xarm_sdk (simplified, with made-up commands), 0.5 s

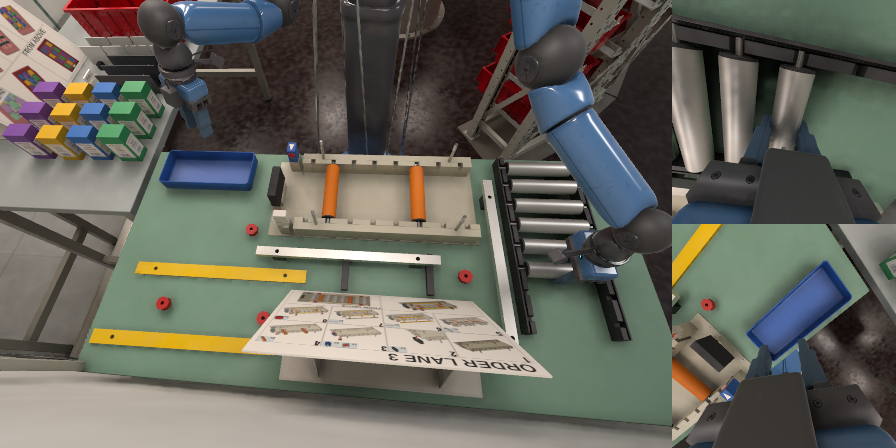R 365 -320 186, 19 -7 -98, -34 -94 0, 40. L 464 570 24, 0 0 -100, 98 19 0, 35. Base. Camera 785 171 730, -40 -17 -90, -26 96 -6
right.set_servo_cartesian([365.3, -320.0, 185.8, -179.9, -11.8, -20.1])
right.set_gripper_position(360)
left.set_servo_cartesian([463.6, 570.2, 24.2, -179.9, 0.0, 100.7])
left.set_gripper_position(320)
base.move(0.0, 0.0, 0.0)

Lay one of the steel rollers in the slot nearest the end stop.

right.set_servo_cartesian([365.1, -320.3, 185.8, -179.9, -11.8, -20.1])
left.set_servo_cartesian([459.9, 564.5, 61.7, -179.9, 0.0, 100.0])
left.set_gripper_position(227)
base.move(0.0, -0.1, 0.0)
